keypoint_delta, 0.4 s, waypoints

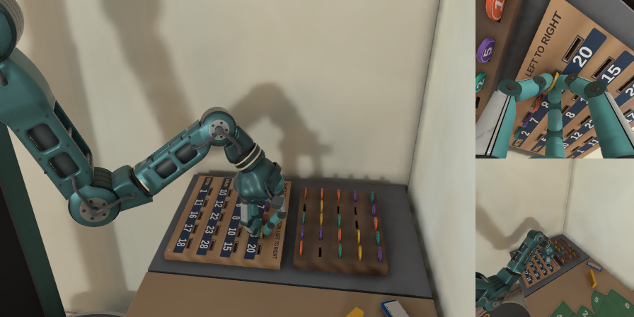R 24 596 764, 2 100 0, -99 2 17, 1, tips 0 -12 153, 7 4 151, -6 4 151. Base. Camera 628, -2 49 87, 100 4 0

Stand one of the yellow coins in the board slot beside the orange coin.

R500499500505501499493501501t500496499i503502499m497502499 B500500500
